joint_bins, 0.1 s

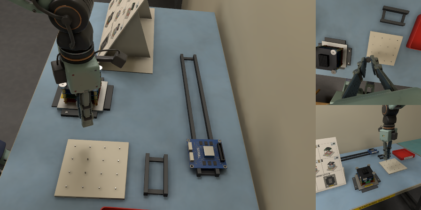R joints 19 12 17 105 -4 63 -25, 461 -29 118, 0 0 -100, 41 -91 0, 17. Torso joints 225. Base. Camera 585 -499 675, 6 68 -73, 100 1 9

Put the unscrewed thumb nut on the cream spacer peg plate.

129 133 128 131 126 121 130 18 128 128 128 128
